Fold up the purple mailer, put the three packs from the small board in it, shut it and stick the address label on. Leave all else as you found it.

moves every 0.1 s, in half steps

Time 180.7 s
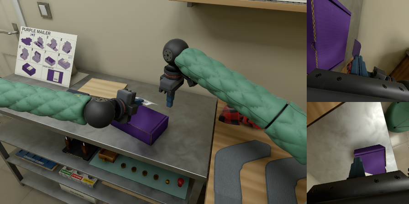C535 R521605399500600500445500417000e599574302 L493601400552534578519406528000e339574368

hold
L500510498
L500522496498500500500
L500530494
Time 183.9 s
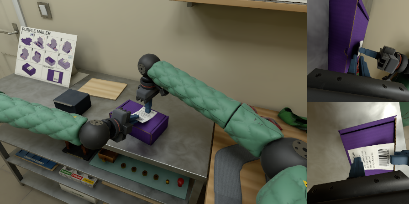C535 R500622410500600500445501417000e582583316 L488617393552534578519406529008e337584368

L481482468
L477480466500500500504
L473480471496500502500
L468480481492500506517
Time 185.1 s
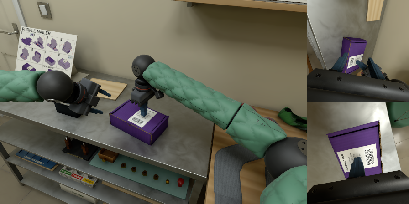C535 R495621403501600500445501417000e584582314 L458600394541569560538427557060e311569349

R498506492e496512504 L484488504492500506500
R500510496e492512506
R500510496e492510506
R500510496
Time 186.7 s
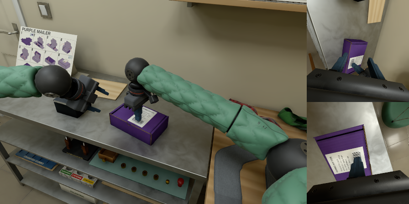C535 R490621395501600500445500417000e585582314 L456600394539571558539430559060e310568348

R496508490
R500510496
R500510498
R500510498
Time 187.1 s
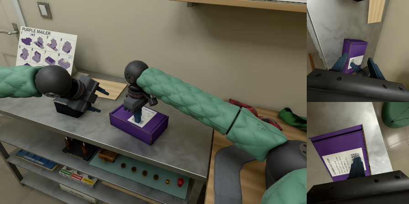C535 R489623394501600500445500417000e585583314 L456600394539571558539430559060e310568348

R500512496
R500516496
R500518496
hold
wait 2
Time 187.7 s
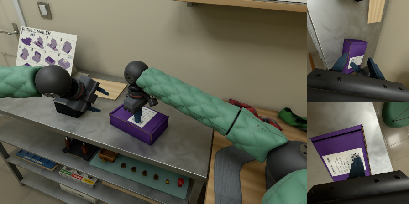C535 R489623394501600501445501417000e585584314 L456600394539571558539430559060e310568348

R500506496e492504506
R500492496498500502510e494498504
R504478492500500502507
R512460488500500500519
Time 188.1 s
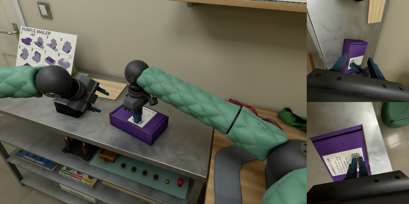C535 R490622394500600500445500417004e586582313 L456600395539571558539430559060e310568348

R526438477
R537426467500500500534
R547418461e533466471
R551412459500500500526e533454467
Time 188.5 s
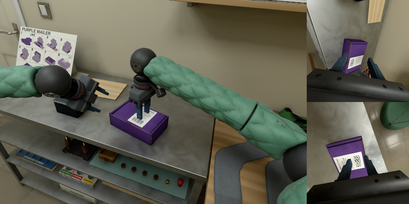C535 R496608389500600500445500417038e591576308 L456600394539571558539430559060e310568348

R551414459e533432459
R545422463500500500507e525434462
R535436471
R524458478
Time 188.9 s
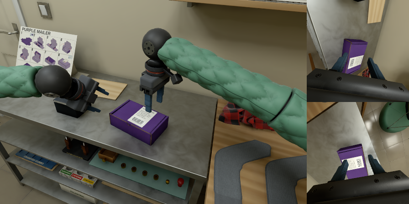C535 R505592381500600501445501417060e598563299 L456600394539571558539430559060e310568348

R514478490
R506490496
hold
hold
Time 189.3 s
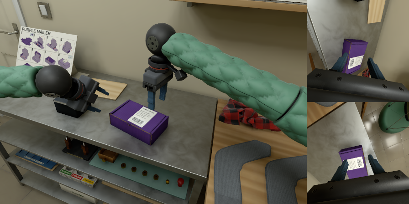C535 R507590381500600500445501417060e599562298 L456600395539571558539430559060e310568348

hold
hold
hold
hold
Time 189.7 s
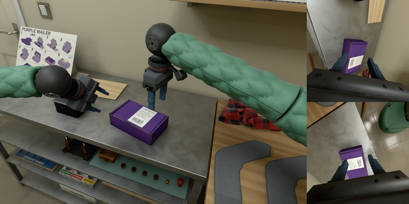C535 R507590380500600500445501417060e599562298 L456600394539571558539430559060e310568348

hold
hold
hold
hold
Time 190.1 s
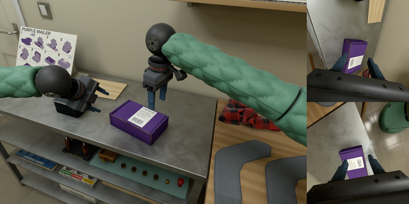C535 R507590380500600500445501417060e599562298 L456600394539571558539430559060e310568348

done
